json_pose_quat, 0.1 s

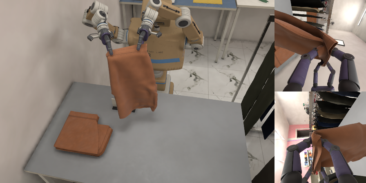R 563 -152 540, 83 45 -33, -29 -14 -95, 1, tips 0 -25 146, 0 -7 143. L 509 -31 537, 95 -11 -28, 30 13 95, 1, tips 0 26 146, 0 8 142. Base. Camera 1333 147 1177, -65 -15 -74, -19 98 -4
{"right": {"position": [0.563, -0.152, 0.540], "rotation": [0.501, -0.697, 0.421, -0.293], "gripper": 0.001, "thumb": [0.000, -0.025, 0.146], "index": [0.000, -0.007, 0.143]}, "left": {"position": [0.509, -0.031, 0.537], "rotation": [0.478, 0.551, 0.582, 0.361], "gripper": 0.001, "thumb": [0.000, 0.026, 0.146], "index": [0.000, 0.008, 0.142]}, "base": [0.000, 0.000, 0.000]}

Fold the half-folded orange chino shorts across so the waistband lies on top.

{"right": {"position": [0.567, -0.158, 0.538], "rotation": [0.502, -0.695, 0.425, -0.291], "gripper": 0.000, "thumb": [0.000, 0.002, 0.134], "index": [0.000, -0.036, 0.120]}, "left": {"position": [0.511, -0.034, 0.536], "rotation": [0.475, 0.551, 0.583, 0.363], "gripper": 0.000, "thumb": [0.000, 0.000, 0.135], "index": [0.000, 0.036, 0.119]}, "base": [0.021, -0.012, -0.093]}
